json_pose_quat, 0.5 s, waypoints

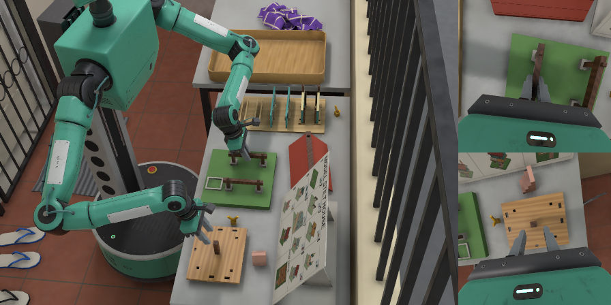R 549 -444 137, 36 8 -93, 21 -98 -1, 38. L 538 -35 67, 32 5 -95, 18 -98 1, 11. Base. Camera 1069 -1310 1595, -29 61 -74, 94 34 -8
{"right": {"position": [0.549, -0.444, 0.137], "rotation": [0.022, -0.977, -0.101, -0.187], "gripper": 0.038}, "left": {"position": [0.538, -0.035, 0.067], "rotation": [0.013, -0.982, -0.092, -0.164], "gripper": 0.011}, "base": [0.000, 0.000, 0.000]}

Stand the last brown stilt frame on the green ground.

{"right": {"position": [0.550, -0.444, 0.137]}, "left": {"position": [0.538, -0.035, 0.062], "rotation": [0.014, -0.982, -0.092, -0.163], "gripper": 0.026}}
